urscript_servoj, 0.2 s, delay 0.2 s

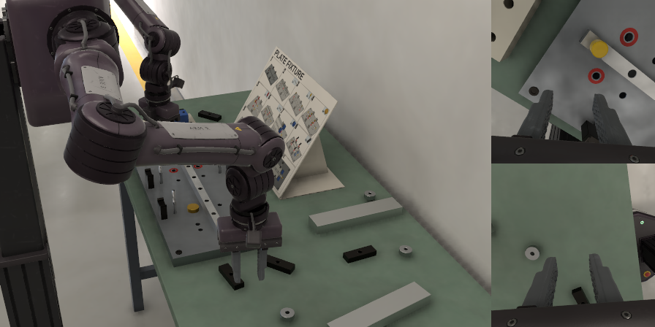R joints 95 97 -118 121 -71 -12 -149, 297 -412 167, 0 0 -100, -99 17 0, 34. L joints 82 69 -123 128 -57 -26 -6, 278 258 107, 0 0 -100, 53 -85 0, 42. Torso joints 918. Base. Camera -20 -1312 963, 28 82 -50, 95 -33 0
servoj([1.6598, 1.6971, -2.0568, 2.1078, -1.2307, -0.2096, -2.5966]) # right
rq_move(177) # right
servoj([1.4330, 1.2002, -2.1511, 2.2298, -1.0011, -0.4576, -0.1075]) # left
rq_move(157) # left
set_torso([0.918])
set_base([0.000, 0.000, 0.0000])

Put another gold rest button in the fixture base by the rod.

servoj([1.6599, 1.6934, -2.0570, 2.1057, -1.2306, -0.2091, -2.5952]) # right
servoj([1.4278, 1.5561, -2.1458, 2.1347, -0.9340, -0.3633, -0.4207]) # left
